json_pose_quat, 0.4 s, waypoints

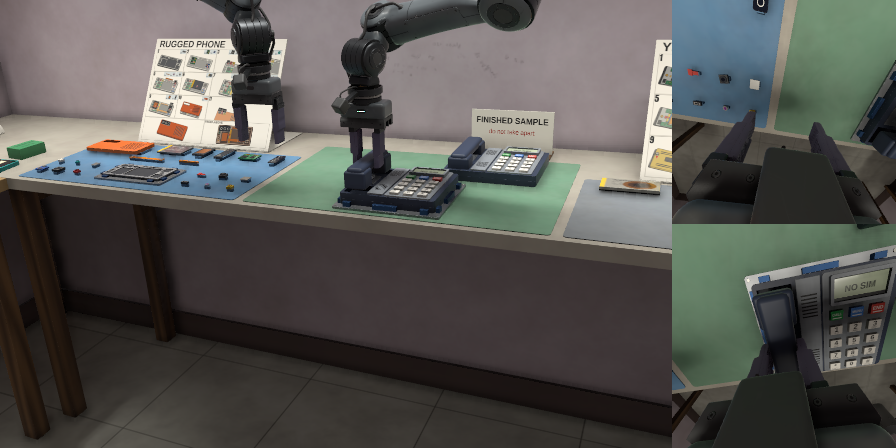R 290 65 69, 0 0 -100, 1 -100 0, 35. L 268 301 112, 0 0 -100, 1 -100 0, 78. Base. Camera -986 -480 494, 83 41 -38, 42 -91 -6
{"right": {"position": [0.290, 0.065, 0.069], "rotation": [0.001, 1.000, 0.003, -0.002], "gripper": 0.035}, "left": {"position": [0.268, 0.301, 0.112], "rotation": [0.001, 1.000, 0.005, -0.001], "gripper": 0.078}, "base": [0.000, 0.000, 0.000]}

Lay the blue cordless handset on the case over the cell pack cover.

{"right": {"position": [0.291, 0.065, 0.058], "gripper": 0.031}}
